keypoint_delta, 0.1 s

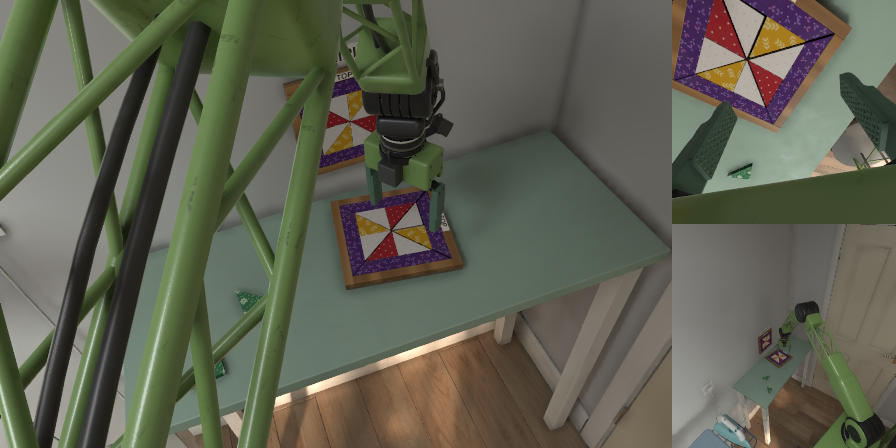R 37 634 600, 0 100 1, 79 0 -61, 104. Base. Camera 759, -9 74 67, 99 12 0

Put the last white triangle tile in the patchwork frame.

R496493487500500499500500499 B500500500
